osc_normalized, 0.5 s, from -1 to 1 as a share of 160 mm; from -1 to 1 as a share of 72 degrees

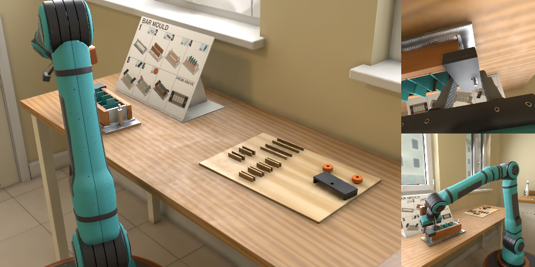R 254 637 858, 55 7 -83, -12 99 0, 45. Camera -245 -1209 1561, 41 80 -43, 88 -47 -3

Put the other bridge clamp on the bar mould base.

[0.005, 0.001, 0.036, 0.002, 0.001, 0.000, -0.06]
